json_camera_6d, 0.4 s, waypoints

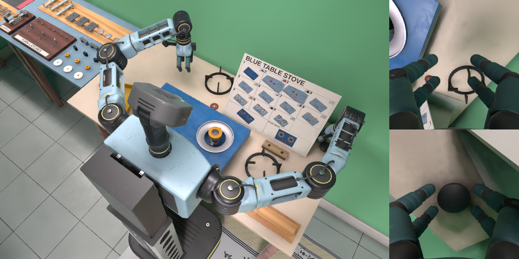R 552 68 1234, -1 50 86, -37 -81 46, 50, tips 19 -33 131, 19 33 131, -19 33 131, -19 -33 131. L -39 -289 1305, 3 53 85, 15 -84 52, 43, tips 19 30 131, 19 -30 131, -19 -29 131, -19 29 131. Base. Camera 1120, -3 -53 -85
{"right": {"position": [0.552, 0.068, 1.234], "rotation": [-0.930, 0.310, -0.196, -0.366, -0.806, 0.464], "gripper": 0.050, "thumb": [0.019, -0.033, 0.131], "index": [0.019, 0.033, 0.131], "middle": [-0.019, 0.033, 0.131], "ring": [-0.019, -0.033, 0.131]}, "left": {"position": [-0.039, -0.289, 1.305], "rotation": [-0.989, -0.110, 0.103, 0.147, -0.844, 0.516], "gripper": 0.043, "thumb": [0.019, 0.030, 0.131], "index": [0.019, -0.030, 0.131], "middle": [-0.019, -0.029, 0.131], "ring": [-0.019, 0.029, 0.131]}, "base": [0.000, 0.000, 0.000]}

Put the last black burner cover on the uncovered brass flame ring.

{"right": {"position": [0.552, 0.070, 1.237], "rotation": [-0.930, 0.313, -0.191, -0.366, -0.804, 0.469], "gripper": 0.036, "thumb": [0.019, -0.025, 0.131], "index": [0.019, 0.025, 0.131], "middle": [-0.019, 0.025, 0.131], "ring": [-0.019, -0.025, 0.131]}, "left": {"position": [-0.039, -0.289, 1.305], "rotation": [-0.989, -0.110, 0.103, 0.148, -0.843, 0.517], "gripper": 0.044, "thumb": [0.019, 0.029, 0.131], "index": [0.019, -0.030, 0.131], "middle": [-0.019, -0.029, 0.131], "ring": [-0.019, 0.029, 0.131]}, "base": [0.000, 0.000, 0.000]}
